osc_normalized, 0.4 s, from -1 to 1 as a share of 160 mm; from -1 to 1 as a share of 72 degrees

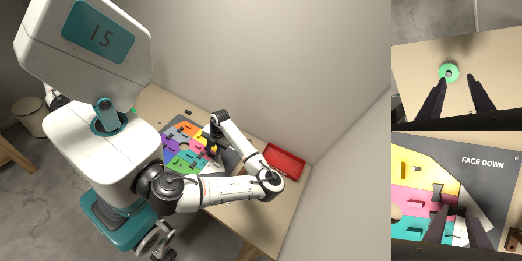R 415 -170 49, -1 0 -100, 6 -100 0, 37. L 380 390 137, 0 -1 -100, 100 6 0, 46. Base. Camera -92 -421 882, 52 38 -76, 63 -78 5

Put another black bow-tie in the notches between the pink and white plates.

[0.001, -0.001, -0.023, 0.000, -0.001, -0.002, 0.57, 0.000, 0.000, 0.000, 0.000, 0.000, 0.000, 0.28, 0.000, 0.000, 0.000]
